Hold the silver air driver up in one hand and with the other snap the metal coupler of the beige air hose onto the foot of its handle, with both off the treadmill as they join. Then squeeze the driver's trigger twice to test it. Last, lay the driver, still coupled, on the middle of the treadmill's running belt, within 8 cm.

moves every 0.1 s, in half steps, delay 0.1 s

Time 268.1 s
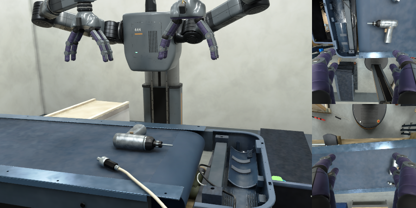C514 R431526549500600500595500468151t522413676i522587676m478587676r478413676e361478630 L526521494500600500405500532152t522588676i522412676m478412676r478588676e602472566

hold
R500506500 L500506500
R500520500e500518500 L500518500e500518500
R500536500e500536500 L500536500e500536500
R500546500e500546500 L500546500e500546500
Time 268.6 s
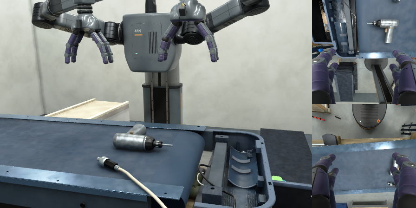C514 R431529550500600500595500468151t522413676i522587676m478587676r478413676e361479630 L526524494500600500405500532152t522588676i522412676m478412676r478588676e602473566

R500548500e500546500 L500548500e502546501
R500544500e500544500 L500544500e500544500
R499532502e502538501 L500532500e498540499
R499514502e503520499 L499514502
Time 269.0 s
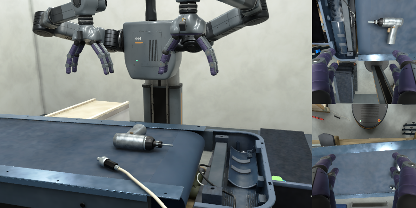C514 R431539549500600500595500468151t522413676i522587676m478587676r478413676e361489630 L526534494500600500405500532152t522588676i522412676m478412676r478588676e602483566

L499502502
hold
hold
hold
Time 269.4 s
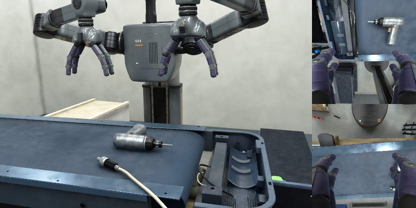C514 R431540550500600500595500468151t522413676i522587676m478587676r478413676e361492630 L526535494500600500405500532152t522588676i522412676m478412676r478588676e602486566

R504504495500512500500t500502500i500498500m500498500r500502500 L503500497500496500500t500497500i500503500m500503500r500497500
R507504490500528500500t500511500i500489500m500489500r500511500 L506500495501490503500t500489500i500511500m500511500r500489500
R516508482500544500500t500512500i500488500m500488500r500512500 L509500492501484504500t500488500i500512500m500512500r500488500
R523510474500554500500t500510500i500489500m500489500r500511500 L512500489501480504500t500490500i500511500m500511500r500489500
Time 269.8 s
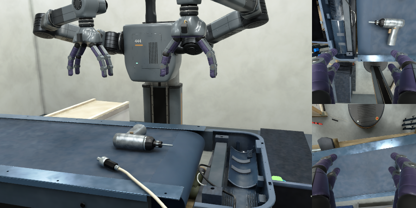C514 R432541548500600500589500455141t522420676i522580677m478580677r478420677e361492629 L527535493499600501404499527141t522580676i522420676m478420676r478580676e602486567

R527514467500560500500t500506500i500490500m500490500r500511500e522486469 L517498486503478505500t500494500i500511500m500511500r500489500
R531514462500564500500t500505500i500489500m500489500r500511500e525484466 L517498485502476507500t500495500i500511500m500511500r500489500
R532516460501564498500t500505500i500489500m500489500r500511500e529488463 L517500485502476507500t500495500i500511500m500511500r500489500
R534516460499564497500t500507500i500489500m500489500r500511500e528490465 L517500485501476504500t500493500i500511500m500511500r500489500
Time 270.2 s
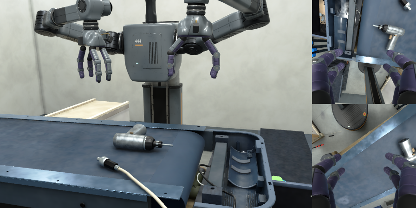C514 R438544540500600501559501419118t522429676i522566676m478566676r478434676e366489622 L530535490494600501401494510117t522570676i522434676m478434676r478566676e603488567

R534516460498564499500t500508500i500489500m500489500r500511500e530492464 L520500483501476504500t500492500i500511500m500511500r500489500
R534516458498564499500t500508500i500490500m500490500r500510500e533492462 L520498483500476506500t500492500i500511500m500511500r500489500
R535518456498564499500t500508500i500496500m500496500r500504500e535492463 L521498481500478506500t500491500i500511500m500511500r500488500
R537518455498564499500t500509500i500497500m500497500r500503500e537492463 L521498481498478506500t500491500i500512500m500512500r500488500
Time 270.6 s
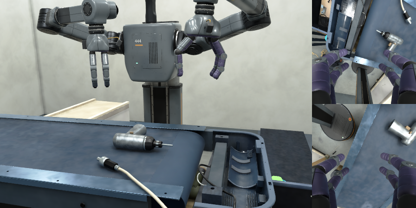C514 R446548531501600501514501401095t522439676i522554676m478554676r478447676e373487614 L534535487490599501401490492094t522561676i522447676m478447676r478553676e605489568

R537518455498564499500t500498500e539494464 L521498481498476506500t500491500i500511500m500511500r500489500
R537518455499564497500t500507500i500482498m500482498r500518498e541494465 L523498482500476506500t500491500i500505500m500505500r500495500
R537518457498564499500t500501500i500499500m500499500r500501500 L521498479500476506500t500489500i500504500m500504500r500496500
R537520457498564499500t500504500i500503500m500503500 L521498479499478504500t500494500i500501500m500501500r500499500
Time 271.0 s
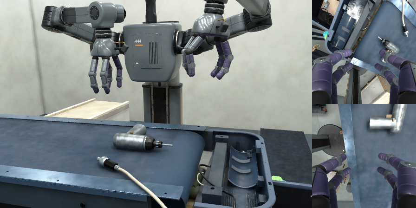C514 R454552521501600500465501406080t522445676i522544676m478544676r478456676e382486605 L539534482485599498404485474072t522549676i522458676m478458676r478542676e607490569

R537520455498564499500t500502499 L523498480499478504500t500491499i500517497m500517497r500483497
R535520455498564499500e548498469 L523498480498476506500t500497500i500501500m500501500r500499500
R535522456498564499500e549496471 L523498480496476505500t500490498i500511498m500511498r500490498
R537520457498562499500e549500471 L526498479496476505500t500499500i500493501m500493501r500507501
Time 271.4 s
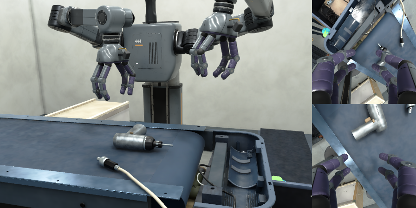C514 R462556511501600499425500434083t522448676i522551676m478551676r478449676e393485597 L543534477482598494411482458056t522540676i522466675m478466675r478534675e608492570

R537522457498562499500e551504472 L526496479498478506500
R537524457498564499500e553506473 L526498477498478506500
R534524458498564499500e552510475 L527498475496476505500
R534522460496564499500e552508476 L527498475497476503500
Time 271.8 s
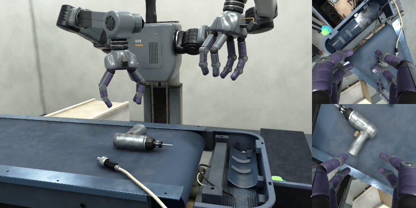C514 R470561502501600499403500476083t522449675i522551676m478551676r478449676e405486591 L549534472480597489421477443059t522539676i522461676m478461676r478539676e610493571

R530524464497562501500e552510481 L527498475497478503500
R525524468497556501500e548512482 L527496475494480505500
R520520477498544499500e533510489 L524496478497484503500
R513516485498532499500 L520496483497488501500
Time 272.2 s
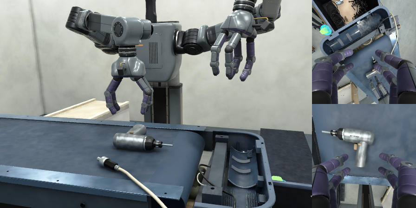C514 R476566494499600498402500521083t522449675i522551676m478551676r478449676e417489586 L555533466479596483432473432060t522539676i522461676m478461676r478539676e611493572

R504512493498516499500 L512498487
R501508498 L509498490
L504498493500500500500
R500502500500500500500
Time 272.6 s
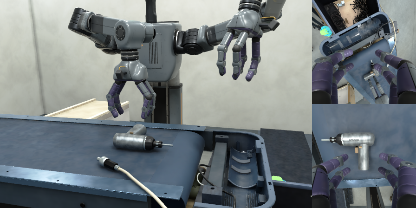C514 R478569492499600498405500531083t522449675i522551676m478551676r478449676e420490585 L558533463479596482435472430060t522539676i522461676m478461676r478539676e610493572

L502500501
L502500501
hold
hold
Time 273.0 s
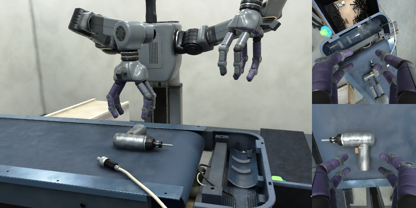C514 R478569492499600498405500531083t522449675i522551676m478551676r478449676e420491584 L559533463479596482435472429060t522539676i522461676m478461676r478539676e610493571

hold
hold
R503516505503500499500t500505501i500495500m500495500r500505500
R507536511507500498500
R510550514514500496500t500505500i500495500m500495500
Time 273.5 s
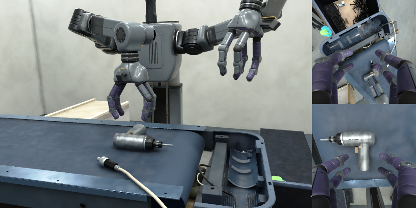C514 R478571493500600499405500531079t522451676i522549676m478549676r478451676e420491584 L559533463479596482435472429060t522539676i522461676m478461676r478539676e610493571

R512554514516502495500t500505500i500495500m500495500r500505500
R512558516516502495500t500505499i500494499m500494499r500507499e521536488
R509558518514500496500t500516497i500478496m500478496r500523495e518534489
R510556516509500497500t500505499i500492499m500492499r500508499e511532493
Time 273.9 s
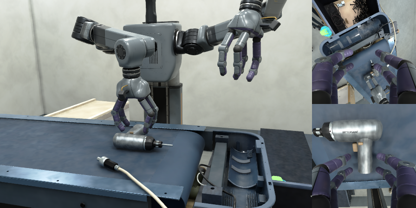C514 R481584496503599511405500532065t522458676i522542675m478542675r478459676e423499582 L559533463479596482435472429060t522539676i522461676m478461676r478539676e610493571

R507554511t500496501i500504501m500504501r500495501e506524495
R506544506t500492502i500510502m500512502
R503538505i500509502m500508501
R503544505t500492502i500511503
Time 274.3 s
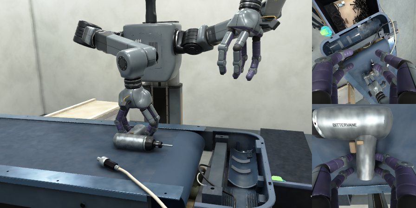C514 R482591498504599512405500532053t522464674i522536674m478541676r478459676e425503581 L558532464479596481435472430060t522539676i522461676m478461676r478539676e610493571

R501548504t500491502i500512503 L499506491
Rt500489503i500513504
Rt500487503i500514504
Rt500486503i500515505
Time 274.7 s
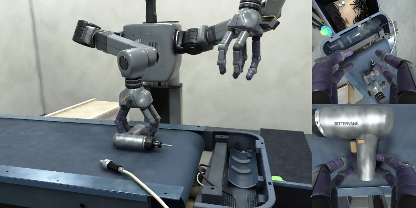C514 R482591498504600509405501532053t522464674i522537673m478543676r478458676e423503581 L559532464479596481435472430060t522539676i522461676m478461676r478539676e610493571

Rt500485503i500516505
Rt500483503i500518505
Rt500482503i500519505
Rt500483503i500520505
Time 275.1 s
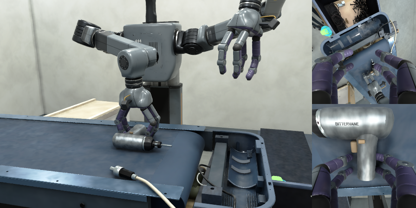C514 R482591498504600509405501532056t522461675i522537674m478543676r478458676e423503581 L559532464479596481435472430060t522539676i522461676m478461676r478539676e610493571

Rt500484503i500521505
Ri500522505
Rt500486502i500523504
Rt500488502i500524504
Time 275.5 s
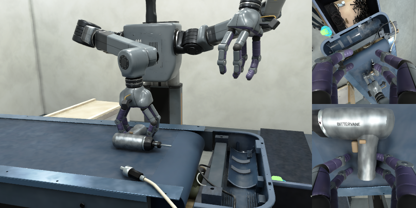C514 R482591498504600508405501532064t522455676i522538675m478543676r478458676e423503581 L559532464479596481435472429060t522539676i522461676m478461676r478539676e610493571

Rt500492501i500515504m500499500r500501500
Rt500505499i500493500m500489498r500511498
Rt500520495i500472493m500470492r500530492
Rt500536489i500453482m500453482r500547481
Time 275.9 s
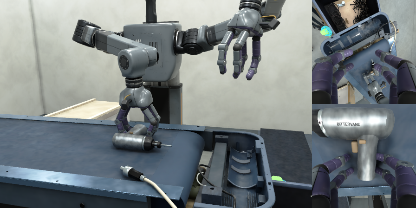C514 R482591498503600508405501532064t522455676i522537674m478536675r478464675e423503581 L559532464479596481435472429060t522539676i522461676m478461676r478539676e610493571

Rt500544485i500445474m500452476r500547476
Rt500529489i500454478m500461480r500544478
Rt500525491i500457480
Rm500463481
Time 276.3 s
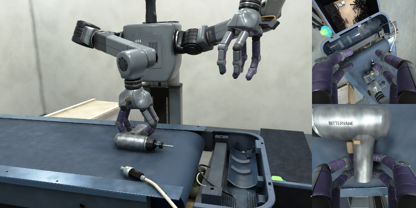C514 R482592498505599509405502532033t522473670i522525670m478522671r478473672e423503581 L558532464479596481435472430060t522539676i522461676m478461676r478539676e610493571

hold
hold
hold
hold
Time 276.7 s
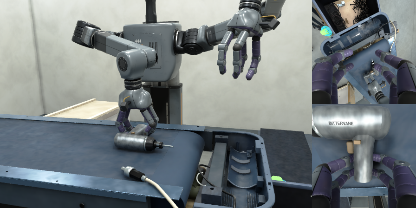C514 R482592498505599509405502532033t522473670i522525670m478522671r478473672e423503581 L558532464479596481435472429060t522539676i522461676m478461676r478539676e610493571

hold
hold
hold
hold
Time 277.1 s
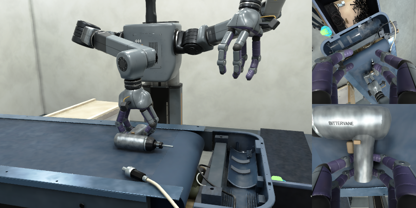C514 R482592498505599509405501532033t522473670i522525670m478522671r478473672e423503581 L558532464479596481435472429060t522539676i522461676m478461676r478539676e610493571

hold
hold
hold
hold
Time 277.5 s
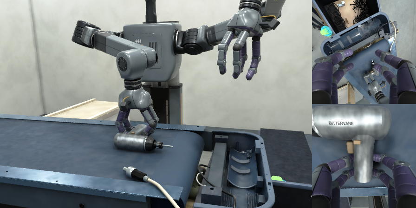C514 R482592498505599509405501532033t522473670i522525670m478522671r478473672e423503581 L558532464479596481435472429060t522539676i522461676m478461676r478539676e610493571

hold
hold
hold
hold
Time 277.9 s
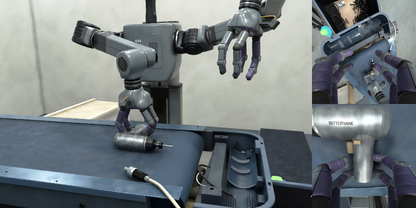C514 R482592498505599509405501532033t522473670i522525670m478522671r478473672e423503581 L558532464479596481435472429060t522539676i522461676m478461676r478539676e610493571

hold
hold
hold
hold
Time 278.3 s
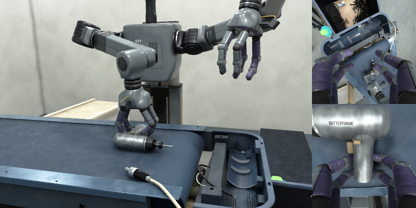C514 R482592498505599509405501532033t522473670i522525670m478522671r478473672e423503581 L558532464479596481435472429060t522539676i522461676m478461676r478539676e610493571

hold
hold
hold
hold
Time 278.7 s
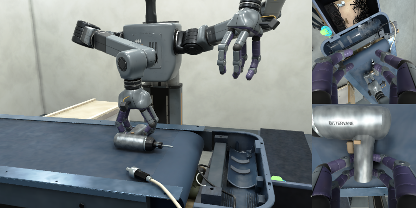C514 R482592498505599509405501533033t522473670i522525670m478522671r478473672e423503581 L558532464479596481435472429060t522539676i522461676m478461676r478539676e610493571

hold
hold
hold
hold
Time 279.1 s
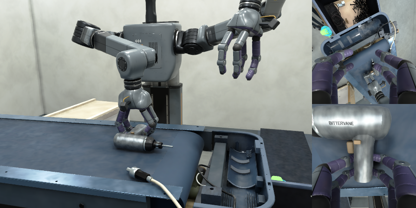C514 R482592498505599509405501533033t522473670i522525670m478522671r478473672e423503581 L558532464479596481435472429060t522539676i522461676m478461676r478539676e610493571

hold
hold
hold
hold
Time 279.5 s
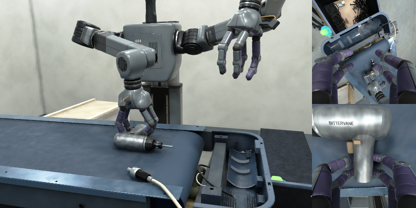C514 R482592498505599509405501533033t522473670i522525670m478522671r478473672e423503581 L558532464479596481435472429060t522539676i522461676m478461676r478539676e610493571

hold
hold
hold
hold
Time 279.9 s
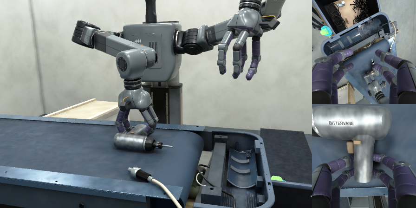C514 R482592498505599509405501533033t522473670i522525670m478522671r478473672e423503581 L558532464479596481435472429060t522539676i522461676m478461676r478539676e610493571

hold
hold
hold
hold
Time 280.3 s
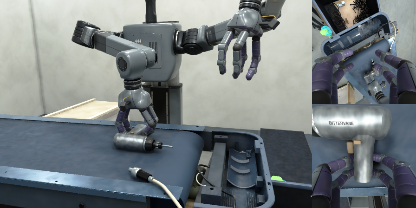C514 R482592498505599509405501533033t522473670i522525670m478522671r478473672e423503581 L558532464479596481435472429060t522539676i522461676m478461676r478539676e610493571

hold
hold
hold
hold
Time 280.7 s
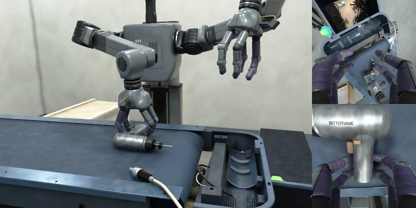C514 R481592498505599509405501533033t522473670i522525670m478522671r478473672e423503581 L558532464479596481435472429060t522539676i522461676m478461676r478539676e610493571

hold
hold
R506540508
hold
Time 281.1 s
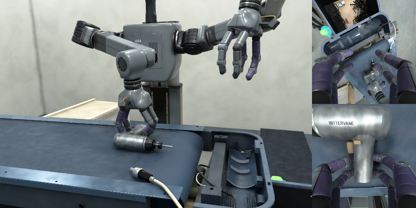C514 R481592498505599509405501533033t522473670i522525670m478522671r478473672e423503581 L558532464479596481435472429060t522539676i522461676m478461676r478539676e610493571

hold
hold
hold
hold
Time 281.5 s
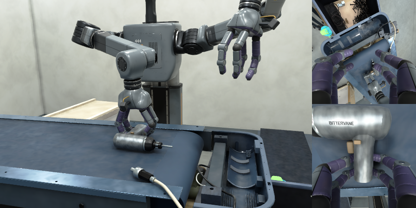C514 R481592498505599509405501533033t522473670i522525670m478522671r478473672e423503581 L558532464479596481435472429060t522539676i522461676m478461676r478539676e610493571

hold
hold
hold
hold
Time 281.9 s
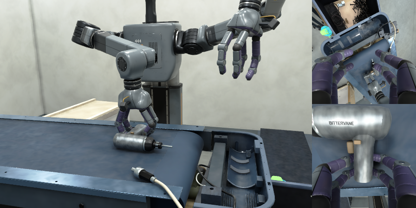C514 R481592498505599509405501533033t522473670i522525670m478522671r478473672e423503581 L558532464479596481435472429060t522539676i522461676m478461676r478539676e610493571

hold
hold
hold
hold
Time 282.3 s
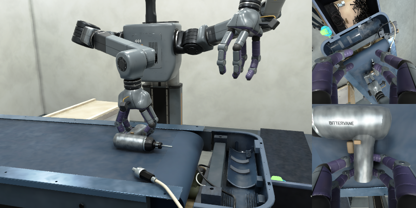C514 R481592498505599509405501533033t522474670i522525670m478522671r478473672e423503581 L558532464479596481435472429060t522539676i522461676m478461676r478539676e610493571

hold
hold
hold
hold
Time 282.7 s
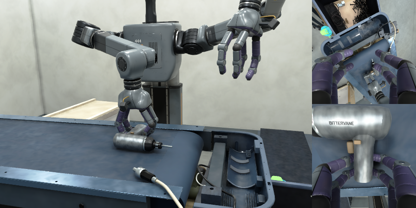C514 R481592498505599509405501533033t522474670i522525670m478522671r478473672e423503581 L558532464479596481435472429060t522539676i522461676m478461676r478539676e610493571

hold
hold
hold
hold
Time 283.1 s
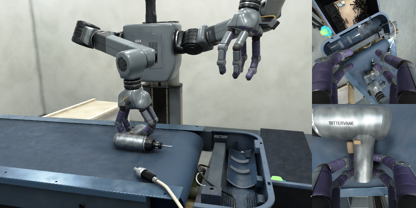C514 R481592498505599509405501533033t522474670i522525670m478522671r478473672e423503581 L558532464479596481435472429060t522539676i522461676m478461676r478539676e610493571

hold
hold
hold
hold
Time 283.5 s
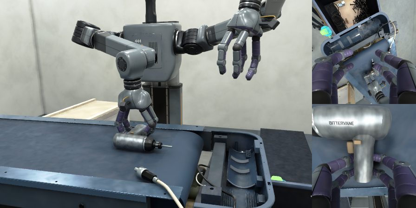C514 R481592498505599509405501533033t522474670i522525670m478522671r478473672e423503581 L558532464479596481435472429060t522539676i522461676m478461676r478539676e610493571

hold
hold
hold
hold
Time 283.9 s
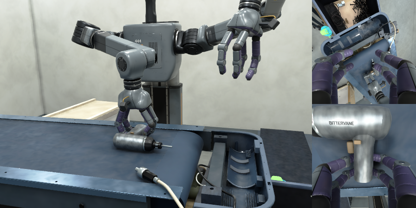C514 R481592498505599509405501533033t522474670i522525670m478522671r478473672e423503581 L558532464479596481435472429060t522539676i522461676m478461676r478539676e610493571

hold
hold
hold
hold
R506536506t500517495i500468489m500473489r500532487 L486516483i500501500m500501500r500499500
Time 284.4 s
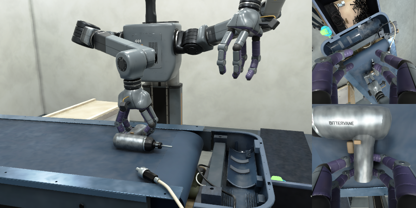C514 R481592498505599509405501533033t522474670i522525670m478522671r478473672e423503581 L558532464479596481435472429060t522539676i522461676m478461676r478539676e610493571

R506530506t500505499i500490498m500491498r500510498 L469528471497502501500t500495499i500507499m500507499r500493499
R505526506t500499500i500500501m500501500r500500501 L451540457t500499500i500501500m500501500r500499500
R505520506t500498500i500501501m500502500r500499500 L437546448495504503500t500494499i500509498m500509498r500491498e462494467
R503514503t500496501i500502501m500502500r500497500 L427552445494506505500t500501501i500498501m500498501r500502501
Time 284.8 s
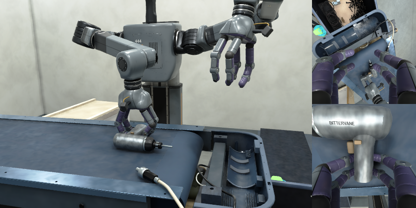C514 R482592498504599510405501532035t522473670i522527670m478524672r478472673e423504581 L550538458478596481434471431054t522537675i522464676m478464676r478536675e606493568

R501510503t500495502i500504502m500504501r500495500 L423552444492506504500i500498501m500498501
R501506503t500485505i500514505m500515503r500487502 L423552444492504504500
R501502503t500481506i500518506m500515503 L423552444492506506500i500498500m500498500r500502500
R500500500504500499500t499479506i500521506m500513503r500491502 L423552444492506506500
